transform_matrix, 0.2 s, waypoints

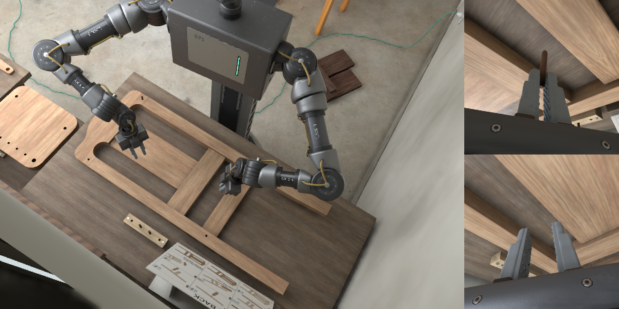R 419 -184 120, 18 29 -94, -84 54 0, 26. L 393 173 112, 15 -31 -94, 91 41 1, 7. Base. Camera 881 326 1551, -40 -12 -91, -43 90 7
right matrix: -0.509 -0.842 0.181 0.419 -0.791 0.540 0.287 -0.184 -0.339 0.003 -0.941 0.120; gripper: 0.026
left matrix: -0.379 0.913 0.148 0.393 0.858 0.407 -0.313 0.173 -0.346 0.008 -0.938 0.112; gripper: 0.007
base: 0.000 0.000 0.000

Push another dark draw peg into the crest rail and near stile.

right matrix: -0.576 -0.791 0.204 0.470 -0.744 0.611 0.271 -0.154 -0.339 0.004 -0.941 0.122
left matrix: -0.220 0.973 0.076 0.349 0.913 0.233 -0.335 0.194 -0.343 -0.004 -0.939 0.111; gripper: 0.000
